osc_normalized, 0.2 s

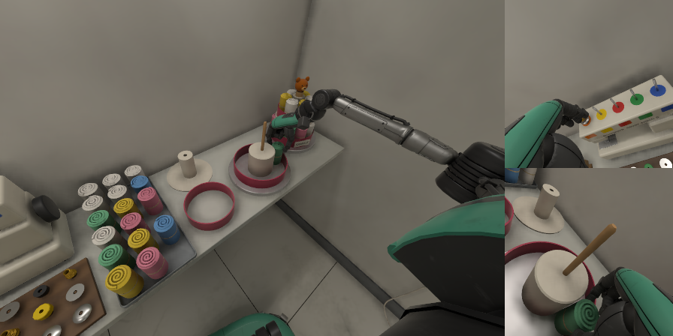R 564 -345 97, 0 -2 -100, 82 57 -1, 24, tips 15 19 125, 15 74 125, 6 43 69, -10 41 62, -21 40 56. L 352 418 340, 1 0 -100, -86 -51 -1, 96, tips 15 12 123, 21 -106 124, 4 -106 125, -13 -107 122, -28 -104 102. Base. Head -24 39. Camera 134 -35 513, 62 -32 -72, -40 -91 5

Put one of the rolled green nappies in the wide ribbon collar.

[0.000, 0.001, 0.011, 0.000, 0.000, 0.000, 0.43, -0.001, -0.018, 0.000, -0.001, 0.009, 0.000, 0.000, 0.000, 0.000, 0.000, 0.000, 0.000, 0.000, 0.000, 0.000, 0.000, 0.000, 0.000, 0.000, 0.000, 0.000, -1.00, 0.000, 0.000, 0.000, 0.000, 0.000, 0.000, 0.000, 0.000, 0.000, 0.000, 0.000, 0.000, 0.000, 0.000, 0.000, 0.000, 0.000, 0.000, 0.000, 0.000]
